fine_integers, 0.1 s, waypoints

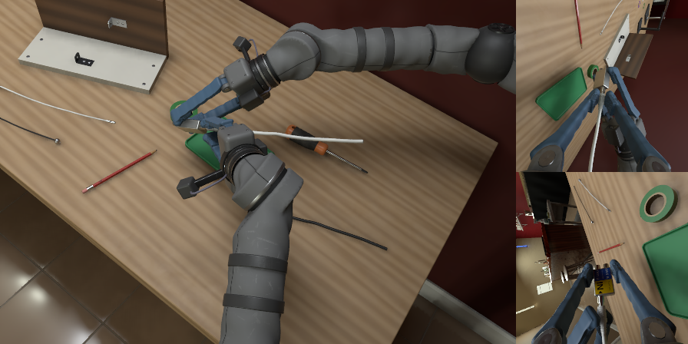R 758 42 128, 46 68 -57, -15 -57 -81, 34. L 688 46 159, 77 -40 -50, 45 -22 87, 11. Camera 334 443 796, 30 -50 -81, -76 -64 11
75785,4170,12773,-21689,4390,-4510,3357,68804,4565,15936,18354,11358,6477,1103

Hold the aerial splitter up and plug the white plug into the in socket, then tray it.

75414,4233,12934,-21704,4284,-4516,0,69681,4914,15518,18381,11518,6636,26
